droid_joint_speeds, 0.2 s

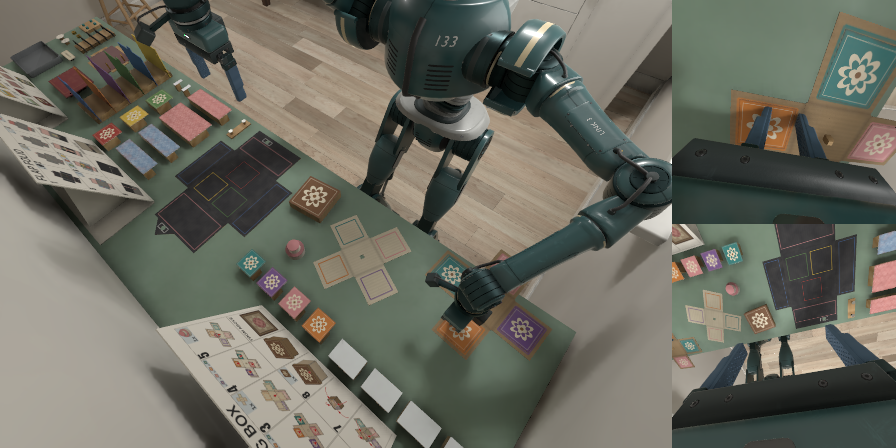R joints 139 29 -124 71 -49 99 -148, 498 -224 1219, 0 0 -100, 0 -100 0, 110. L joints 90 63 -112 89 -88 72 -69, 452 398 835, -6 1 -100, -100 7 6, 35. Torso joints 388. Base. Camera 753 365 1643, -32 -38 -87, -67 74 -8

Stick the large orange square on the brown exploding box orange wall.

[0.01, 0.01, 0.00, 0.01, 0.00, 0.00, 0.00, 0.00, 0.06, 0.05, 0.03, 0.04, 0.00, 0.06, 0.00, 0.69, 0.000, 0.000, 0.000, 0.00]
